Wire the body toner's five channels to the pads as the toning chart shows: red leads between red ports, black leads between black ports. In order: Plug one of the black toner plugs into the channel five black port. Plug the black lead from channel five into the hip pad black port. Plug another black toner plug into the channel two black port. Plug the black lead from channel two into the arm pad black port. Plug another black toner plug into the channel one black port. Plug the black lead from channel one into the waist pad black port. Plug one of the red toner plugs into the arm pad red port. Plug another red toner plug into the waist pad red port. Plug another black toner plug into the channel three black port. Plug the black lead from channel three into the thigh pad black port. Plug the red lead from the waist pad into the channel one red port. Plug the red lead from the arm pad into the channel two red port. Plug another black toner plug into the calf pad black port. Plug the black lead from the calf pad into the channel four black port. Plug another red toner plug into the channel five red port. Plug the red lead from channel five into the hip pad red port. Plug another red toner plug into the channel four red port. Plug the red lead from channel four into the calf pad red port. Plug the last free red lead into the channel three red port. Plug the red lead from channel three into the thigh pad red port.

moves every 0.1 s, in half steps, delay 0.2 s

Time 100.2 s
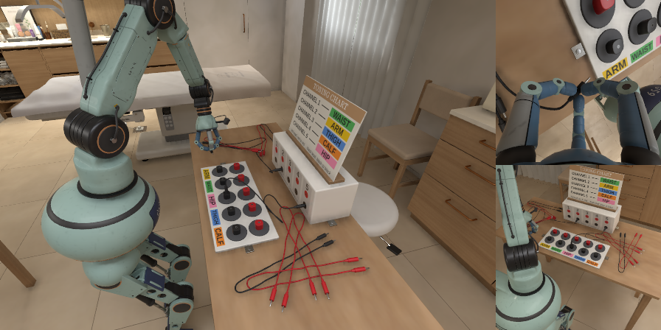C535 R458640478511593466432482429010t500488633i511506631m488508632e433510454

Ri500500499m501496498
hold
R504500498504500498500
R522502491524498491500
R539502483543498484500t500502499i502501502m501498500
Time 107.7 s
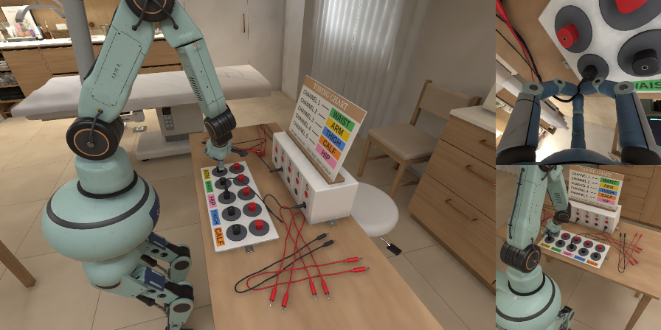C535 R470637454488586550426526437006t500490633i510506634m490506634e447502416

Rt500516486i476486478m524486477
Rt500518484i474485474m526485473
Rt500519483
R500506502
R500510502t500518484i479488480m525486474
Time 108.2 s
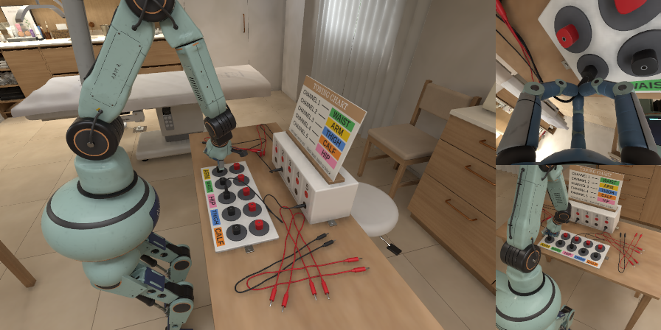C535 R470637454488586550426526437001t500492633i506503630m492505633e447502416

R500516500
R500522500t500519483i478488479m526485472
R500524500
R500524500m526485473
R502524502
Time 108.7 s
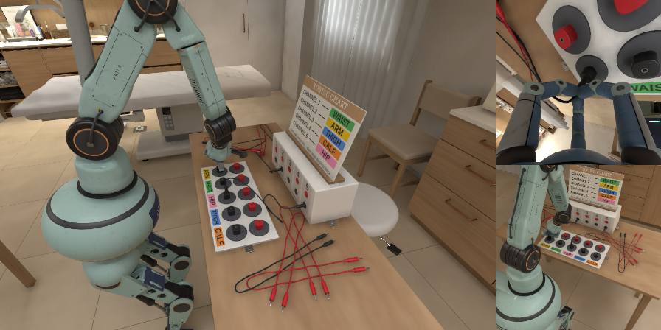C535 R470638453487586550426526438001t500491632i505503629m491504633e449503416

R502524504
R502524506
R502522506
R502512506
R502500504t500520484i479489481m526486474
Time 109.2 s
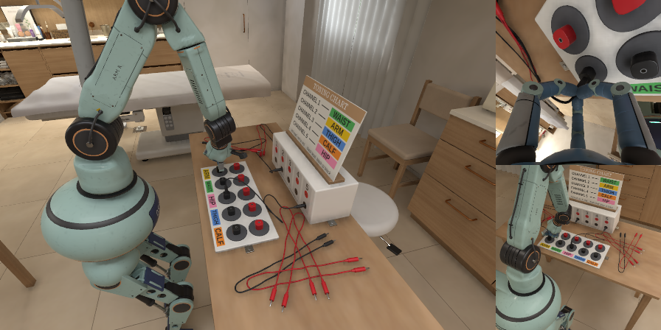C535 R470639453488586550426526438001t500490632i505502628m491504632e449503416

Rt500515488i485492487m521489481
R500504504t500502495i498499497m507497492
R500506502t500492500i509505503m495504499
Rt500490501i511507504m493505500
R504496494t500491502i512508505m492506501
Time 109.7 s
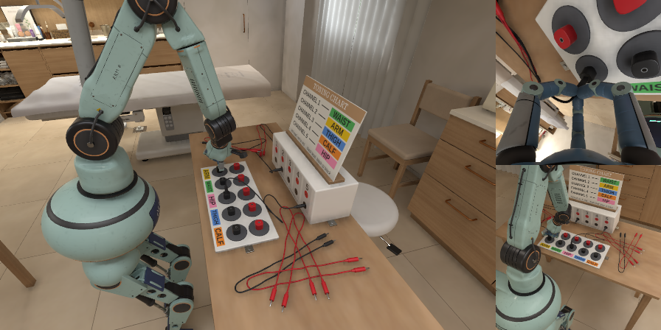C535 R470639454487586550426525437004t500489631i506503628m490505631e449503416

R505488486t500496501i508505504m495503501
R503486484t500499500i502501501m499501500
R502490488t500501500
R502494494
Ri499499500
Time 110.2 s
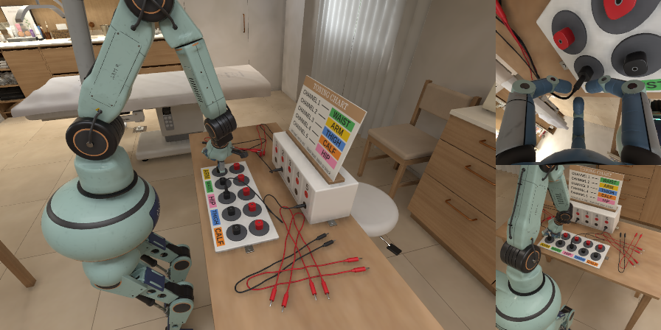C535 R471636451488586550426526438023t500481633i517510633m484510632e447502414

R500500500
hold
R500500498
R502492490
R507480482500502500500
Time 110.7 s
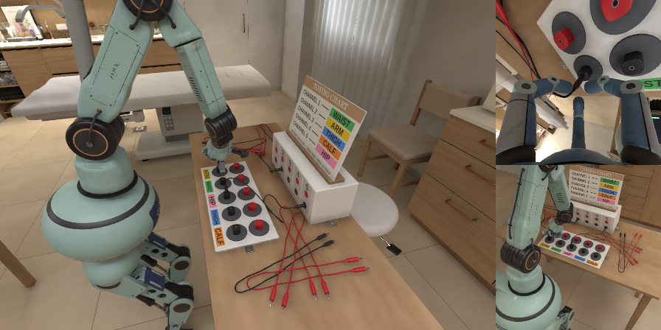C535 R471636450487586550426525438021t500482633i516509633m484510632e447502414

R514466489502522500500
R522454503506546502500
R524460513506558502500
R525472519504560504500
R527484523504558508500
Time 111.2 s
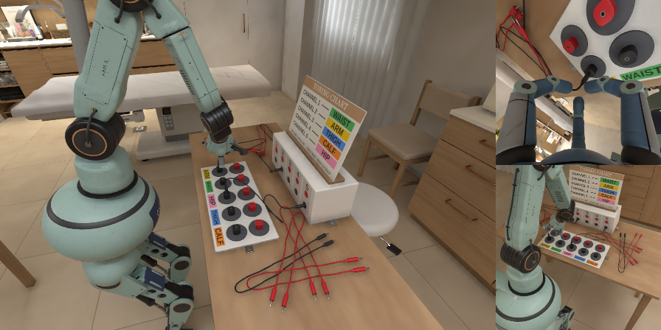C535 R477626450505584554409526468021t500482633i516509633m484510632e437496411

R527490525504558508500
R525492527504560508500
R521492529504558510500
R517492531504558512500
R513494530506558512500
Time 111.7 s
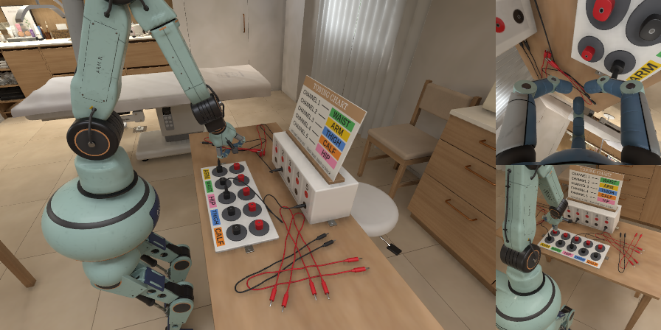C535 R484623456524583550403518517021t500482633i516509633m484510632e431493414

R505498530507556514500
R495502534507554518500
R489510540505554520500
R484516543505550522500
R487512536503536518500
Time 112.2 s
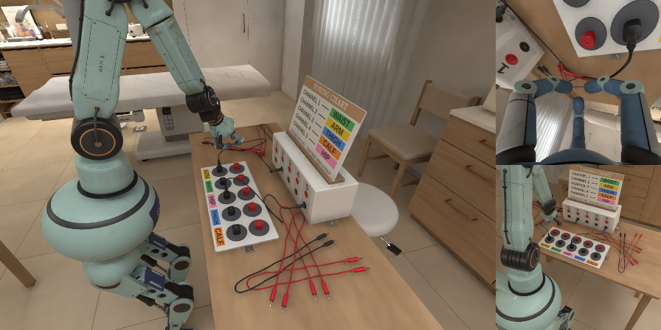C535 R483624467535586537427499569021t500482633i516509633m484510632e429493419

R491506524502520512500
R493506516500512510500
R495506516500510508500
R493504516500510508500
R493504516500510508500
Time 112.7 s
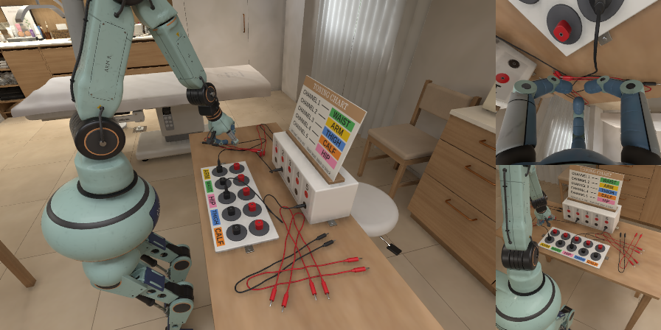C535 R481626473531589532441491580021t500482633i516509633m484510632e430494424

R495506516500510508500
R497506514498510508500
R495506520498514512500
R486512544497524526500
R479520567497532540500
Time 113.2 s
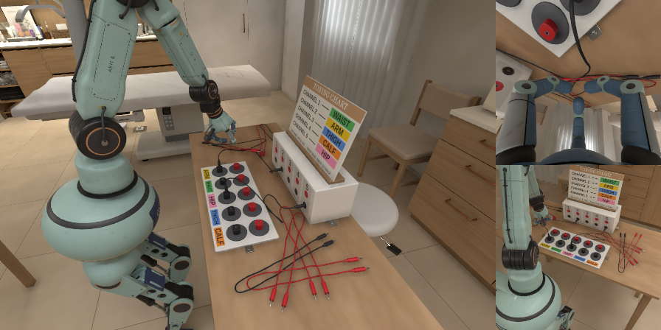C535 R480627477527592528451488586021t500482633i516509633m484510632e431496427

R475526583494534548500
R477530581492534550500
R477534579494532550500
R479536575494530550500
R484534563494524542500
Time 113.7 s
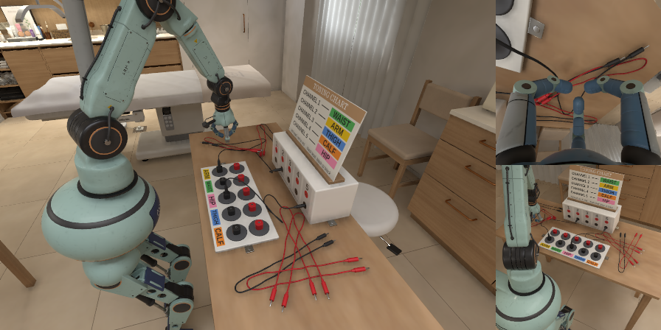C535 R473635498493598519487480597021t500482633i516509633m484510632e441507443

R488530550497518534500
R493520530499512522500
R498510512502506512500
hold
R500502500
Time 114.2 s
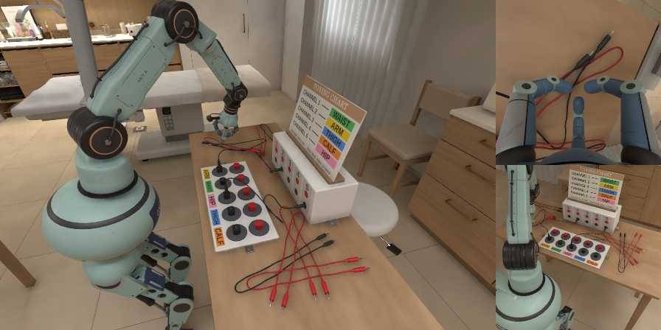C535 R469641509469593519507482598021t500482633i516509633m484510632e449519452

hold
hold
R475498513500494500500
R449494526500488500500
R437494534500486500500
R441494530500486500500
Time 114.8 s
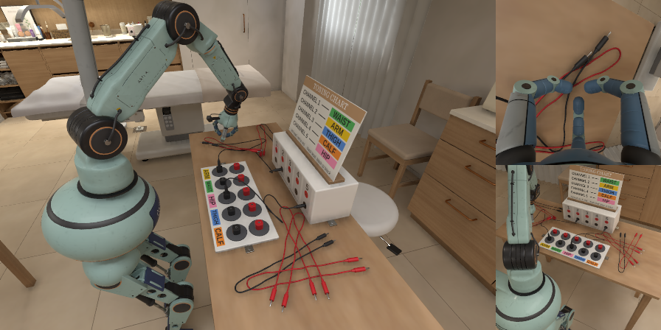C535 R465641511468593519504482598021t500482633i516509633m484510632e447519454

R465498519
R490500506500498500500
hold
hold
R480514497
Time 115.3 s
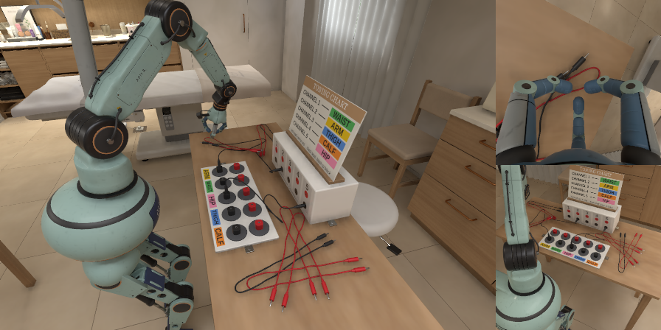C535 R455640516468593516496482598021t500482633i516509633m484510632e443518457

R462530495500498500500
R464534495
R472534497
R482532497
R488530498
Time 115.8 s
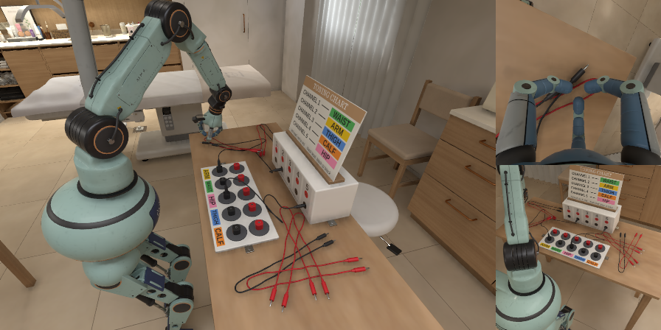C535 R449646515467593516495482598021t500482633i516509633m484510632e442520459

R494522500
R498516500
hold
hold
Rm499499501
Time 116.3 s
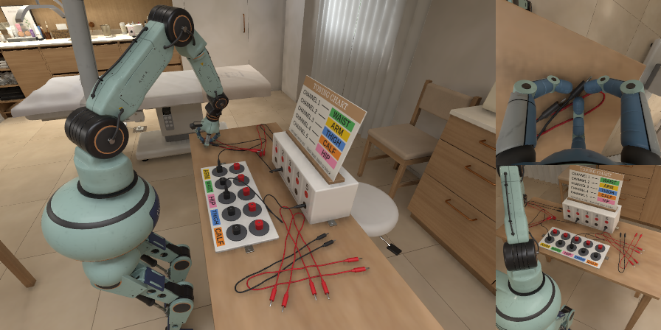C535 R446652515467593516496482598021t500482633i516509632m485510632e443522462

hold
Rm499499502
hold
Ri499500501
hold
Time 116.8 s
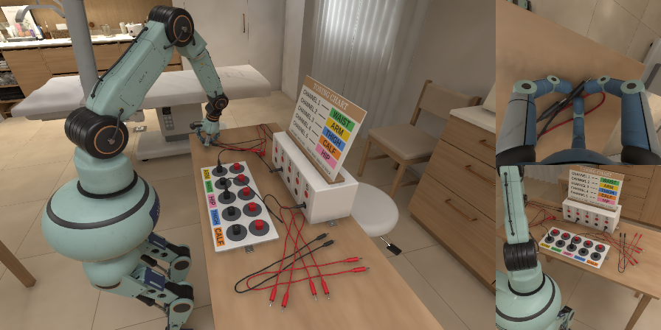C535 R447652515467593516496481598021t500482633i516509632m485510632e443522461

Rm498499502
hold
Rt500503499i497499500m500498501
Rt500505500i495497500m504497501
Rt500505500m504497500
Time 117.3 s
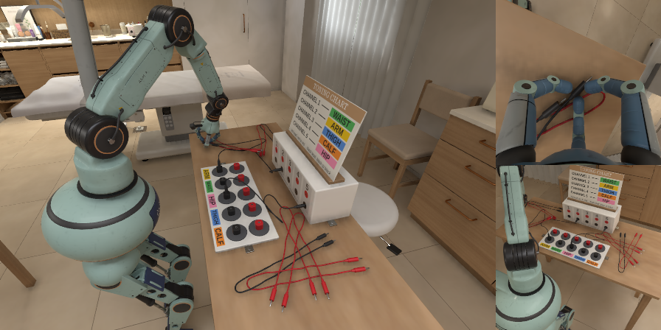C535 R447652515468593516496481598021t500482633i516510633m485509632e443522461

Rt500504500m504497500
Rt500504500i496498501m499500500
R498508498t500504500i496498501
Rt500499500
Ri497498501
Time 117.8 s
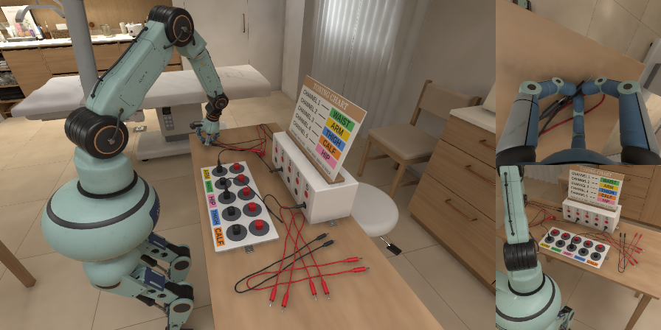C535 R447652515467593516496481598012t500488633i512507632m487508633e443522461

Ri497498501
Ri497498501
Rt500502499i499499500m503498499
Rt500504498i496497498m505497497
Rt500505497i495497497m507496496
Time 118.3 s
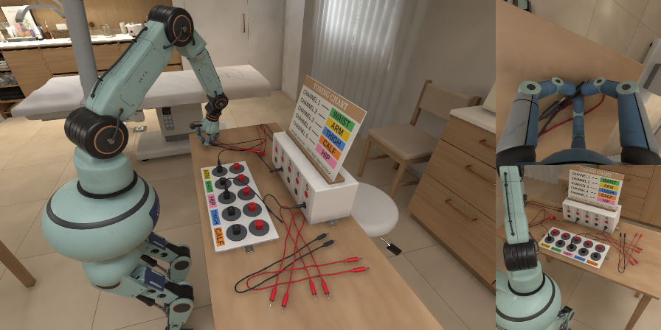C535 R446652515467593516496481598013t500487633i511507632m486508633e443522461

Rm506496496
hold
R502498498t500504497
R508486498m505495496
R514470497i499500501
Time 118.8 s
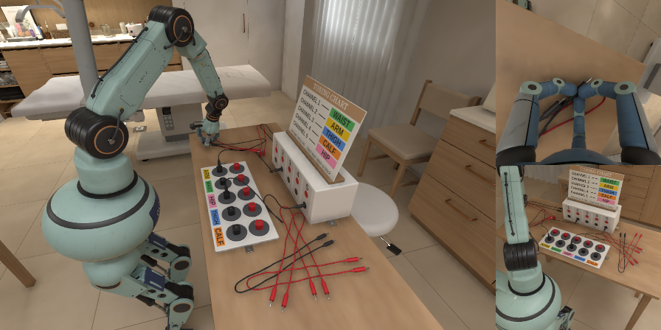C535 R447652515468593516496482598007t500489632i507504628m488509632e443522461

R518458495t500503498i501500502m503496498
R520452495
R522452495
R516466497
R506486498
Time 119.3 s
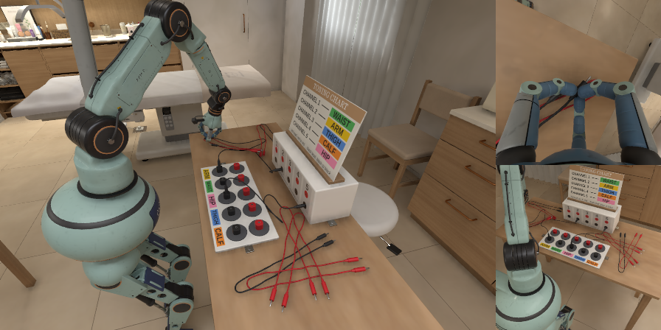C535 R451642514468593516495482598007t500489632i507504629m488509632e442516456

hold
hold
R500500500
R496492492500494500500
R479466465500482500500
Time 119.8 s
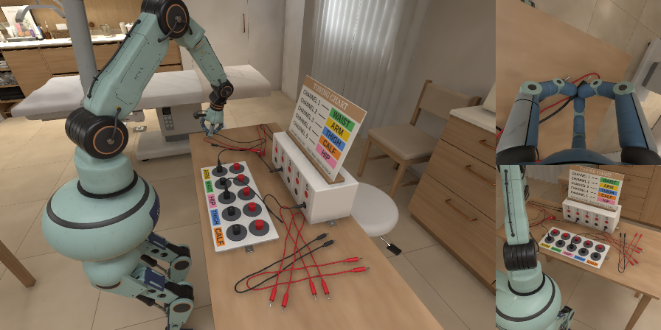C535 R452639513467593516495482598007t500489632i507504629m488509632e442516455

R464440441500472500500
R461428428500464500500i499500500m504496497
R465426425498458502500i498500499m505496496
R473426425498452502500t500504498i498499499
R481424423498446502500t500504497
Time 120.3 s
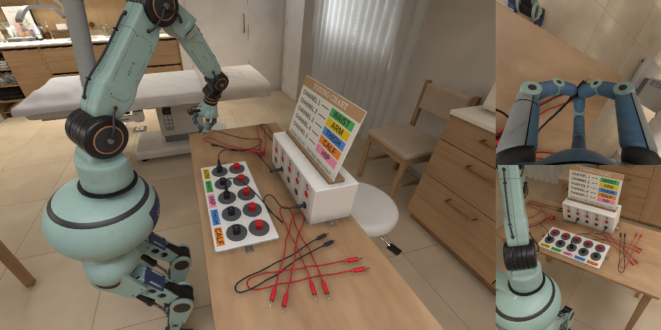C535 R444624498465593507469481593007t500489632i507504629m488509632e434503443

R495430428498442502500m505495496
R508442436498442502500
R526460447498440500500
R540476457498438500500
R551494468498438502500
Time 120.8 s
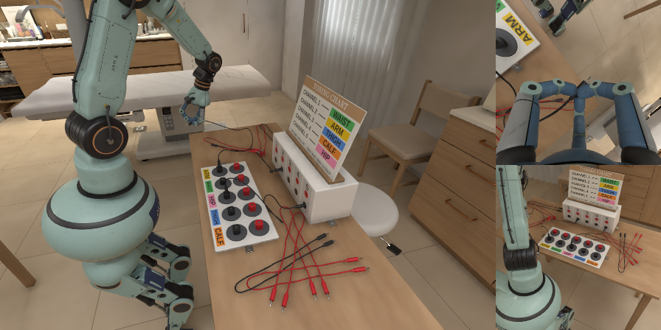C535 R443608481465593490430481569006t500489632i506503628m489509632e426495431

R559510478498440500500
R565524484498440500500
R564530488498440498500
R557526486492442492500
R549522480487442485500
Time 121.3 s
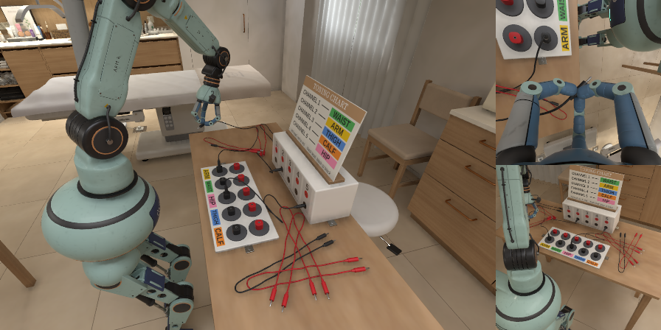C535 R459610473476593472404482520005t500489632i506503628m489508632e432499436

R545522480483442481500
R545520482483444481500
R547520484483444483500
R549520484481444485500i500500501
R549520486481444485500
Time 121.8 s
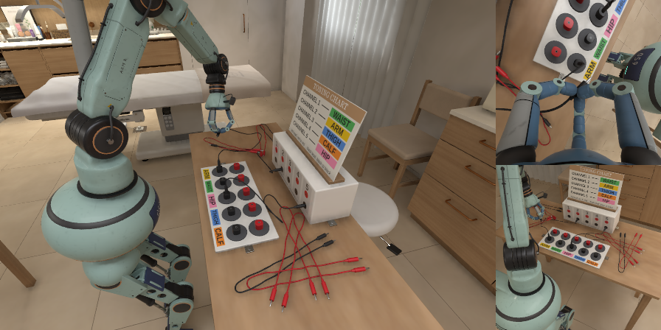C535 R473616467508589455405493470005t500489632i506503628m489508632e432502442

R546520488480444487500
R548518488478442487500
R548520488478444489500
R548522490478444489500
R548524490480444491500
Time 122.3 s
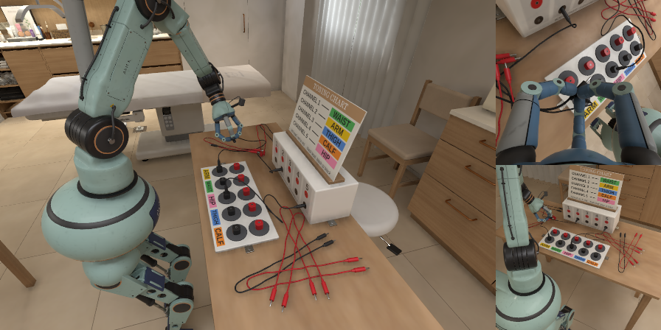C535 R487620463543576452432492427006t500489632i506503629m489508632e434505446

R546528490478444493500
R546532492476444493500
R546536492478442495500
R546538492478442497500
R542540492478444497500
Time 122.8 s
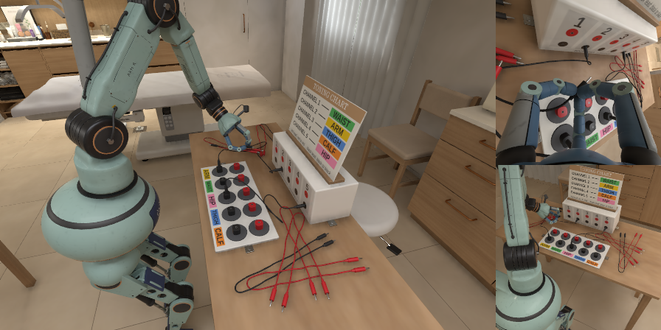C535 R501627460569564466475476406006t500489632i506503629m489508632e440510448

R540542491478444497500
R538546491478442499500
R534548491480446501500
R526546493486454501500
R518538495490464502500
